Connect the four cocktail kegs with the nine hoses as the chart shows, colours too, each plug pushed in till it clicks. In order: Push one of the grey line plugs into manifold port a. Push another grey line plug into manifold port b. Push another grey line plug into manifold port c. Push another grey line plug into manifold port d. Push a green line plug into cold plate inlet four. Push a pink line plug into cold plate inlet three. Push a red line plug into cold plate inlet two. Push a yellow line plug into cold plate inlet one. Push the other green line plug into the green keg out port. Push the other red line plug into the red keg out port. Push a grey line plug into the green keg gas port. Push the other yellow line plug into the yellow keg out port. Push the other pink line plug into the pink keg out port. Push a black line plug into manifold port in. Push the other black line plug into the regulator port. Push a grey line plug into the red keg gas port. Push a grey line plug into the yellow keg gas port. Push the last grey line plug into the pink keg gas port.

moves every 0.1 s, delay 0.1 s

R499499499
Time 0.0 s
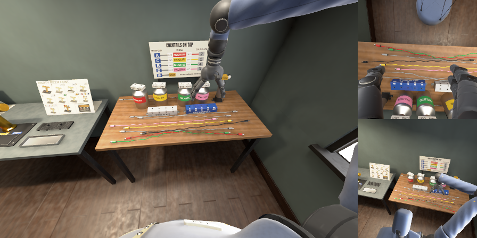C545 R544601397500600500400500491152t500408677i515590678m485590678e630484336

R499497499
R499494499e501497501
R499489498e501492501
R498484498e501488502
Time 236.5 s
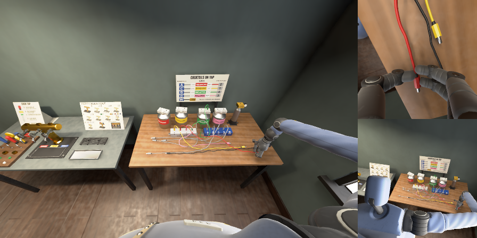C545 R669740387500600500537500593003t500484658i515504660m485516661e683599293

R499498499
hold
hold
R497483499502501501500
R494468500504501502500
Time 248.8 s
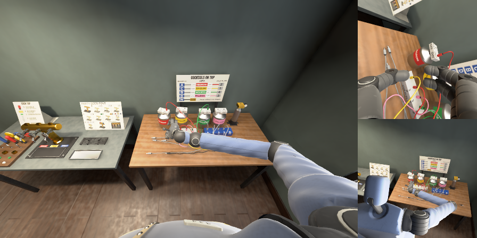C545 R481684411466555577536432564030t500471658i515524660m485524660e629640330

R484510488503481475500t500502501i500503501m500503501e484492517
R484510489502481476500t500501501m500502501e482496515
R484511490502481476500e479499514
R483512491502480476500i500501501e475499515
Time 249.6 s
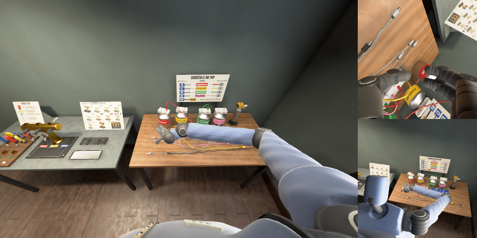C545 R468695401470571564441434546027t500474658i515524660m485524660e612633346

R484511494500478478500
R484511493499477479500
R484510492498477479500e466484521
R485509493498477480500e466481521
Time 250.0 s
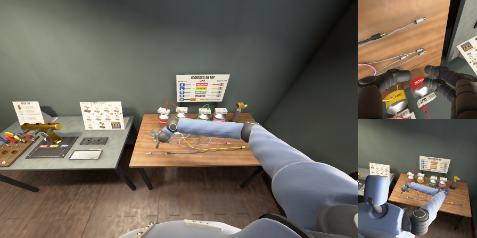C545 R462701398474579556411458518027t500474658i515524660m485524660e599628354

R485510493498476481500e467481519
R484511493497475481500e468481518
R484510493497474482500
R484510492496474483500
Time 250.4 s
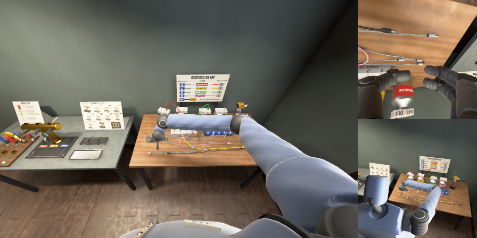C545 R457705395478586547402482488027t500474658i515524660m485524660e584620362

R484510492495474484500
R484510492495473485500
R485511491495472486500
R484511492495472487500
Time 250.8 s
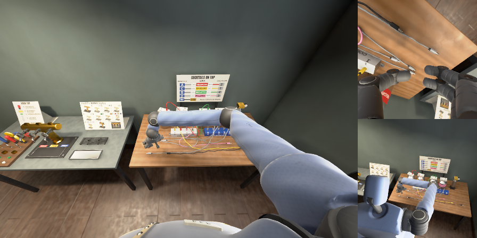C545 R450711392484592535413504450027t500474658i515524660m485524660e571614367

R485512492494473488500
R485513492493472489500
R487516493492472490500e469491503
R489518494492471491500
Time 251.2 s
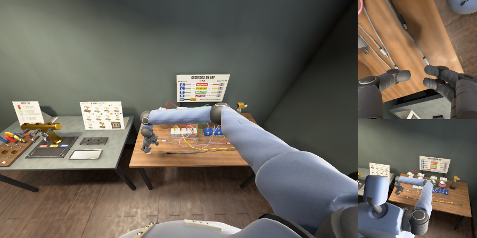C545 R444718388491598520449513415027t500474658i515524660m485524660e558610369

R491520496492471492500
R494522497491472493500
R497523498493478495500
R498521499495485498500
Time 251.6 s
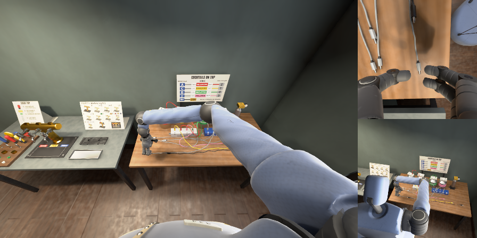C545 R441726386497600507486506401027t500474658i515524660m485524660e544607368

R499513499497492499500
hold
hold
hold
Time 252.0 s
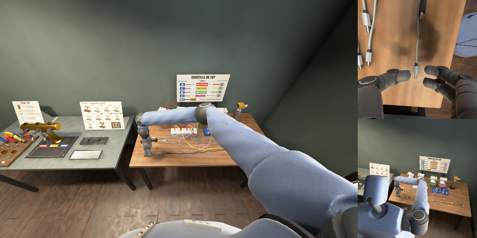C545 R440733386500600499506499400027t500474658i515524660m485524660e540609367

hold
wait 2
R500499500
hold
hold
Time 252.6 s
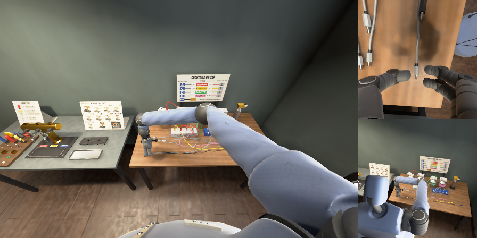C545 R440733386500600500506500400027t500474658i515524660m485524660e540609367

hold
R501509500
R502520501501499500500
R502524500
R501523499500499500500
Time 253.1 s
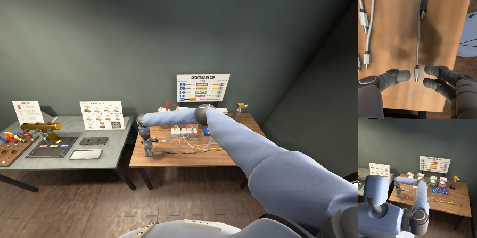C545 R441738386500600500506500400027t500474658i515524660m485524660e540611366

R500518499500499500500
R500512499501499500500
R499506499
hold
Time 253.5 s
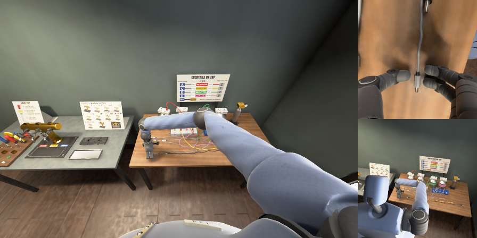C545 R441746387500600500508500400027t500474658i515524660m485524660e538615364

hold
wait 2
Rt500505500i500495500m500496500
hold
Rt500505500m500496500
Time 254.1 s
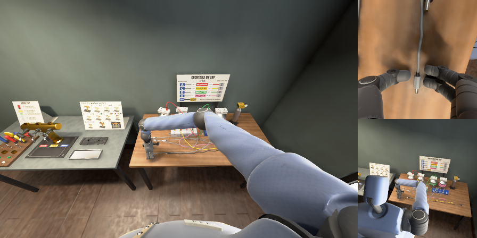C545 R441746387500600500508500400026t500475658i515523660m485523660e538616364

Rt500503500i500495500m500496500
Rt500503500m500496500
Ri500496500m500496500
Rt500503500i500496500m500496500
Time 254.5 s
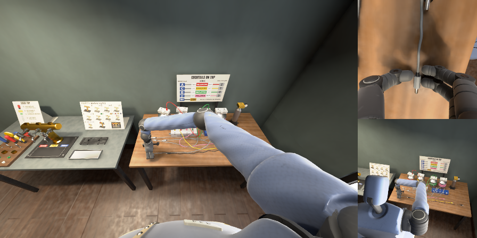C545 R441746387500600500508500400015t500480658i515517660m485518659e538616364

Rt500499500i500496500m500499500
Ri500496500m500501500
Ri500496500
Ri500496500
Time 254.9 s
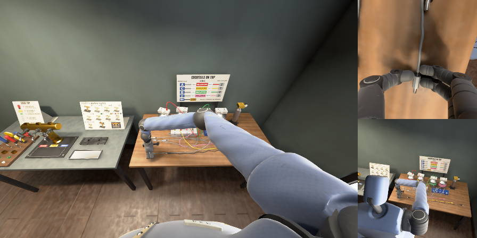C545 R441746387500600500508500400011t500481658i515513660m485516659e538616364

Ri500496501m500501501
Ri500496501
Ri500495500
Ri500495500
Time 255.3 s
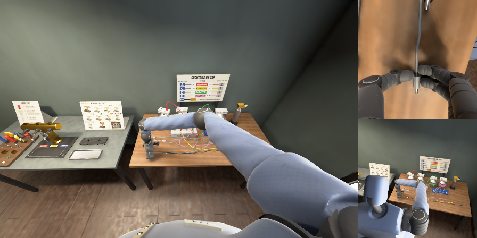C545 R441746387500600500508500400011t500480658i515510660m485517660e538616364

Ri500495500
Rt500505499i500498499m500497499
Rt500511495i500494495m500492496
Rt500517491i500489492m500487493
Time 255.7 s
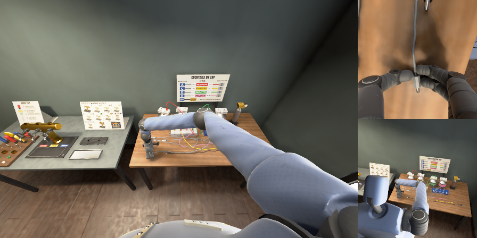C545 R441746387500600500508500400009t500480659i515506660m485517660e538616364

Rt500517490i500487492m500486493
R500496499t500513493i500490494m500489495
R499490499t500510495i500492496m500490496
R499484499t500511495
